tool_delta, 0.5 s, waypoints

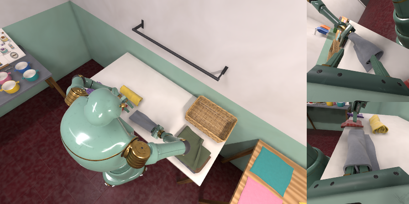R 39 1248 488, -70 39 59, 53 -27 80, 10. L -137 1178 622, 72 37 -59, -47 88 -2, 81. Base. Camera 1288, 5 86 51, 100 -6 0

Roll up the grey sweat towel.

R500500500500500500496 L500500501500500620509 B500500500
